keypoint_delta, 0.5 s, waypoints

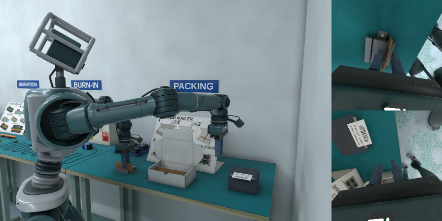R 215 303 932, 0 100 0, -45 0 -89, 24. L -213 447 1197, 2 100 -2, -45 -1 -89, 25. Base. Camera 493, 0 14 99, 100 1 0

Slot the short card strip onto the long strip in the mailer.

R500500500 L500504500502499504497499496 B500500500
